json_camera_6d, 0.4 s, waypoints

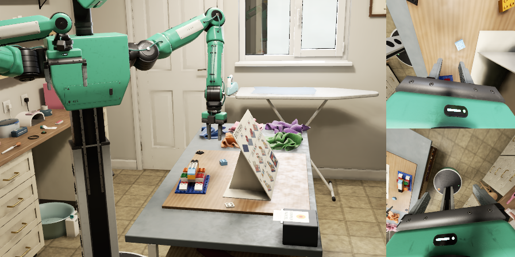R -435 -152 1539, 3 96 27, -92 13 -36, 110. L 101 42 2098, 3 96 27, 90 9 -42, 42. Base. Camera 1604, -3 -96 -27
{"right": {"position": [-0.435, -0.152, 1.539], "rotation": [0.386, 0.240, -0.891, -0.922, 0.133, -0.363], "gripper": 0.110}, "left": {"position": [0.101, 0.042, 2.098], "rotation": [0.425, -0.251, 0.870, 0.905, 0.089, -0.416], "gripper": 0.042}, "base": [0.000, 0.000, 0.000]}

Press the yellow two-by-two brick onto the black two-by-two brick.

{"right": {"position": [-0.434, -0.151, 1.538], "rotation": [0.386, 0.239, -0.891, -0.922, 0.134, -0.363], "gripper": 0.110}, "left": {"position": [0.165, 0.019, 2.193], "rotation": [0.793, -0.183, 0.581, 0.609, 0.195, -0.769], "gripper": 0.042}, "base": [0.000, 0.000, 0.000]}
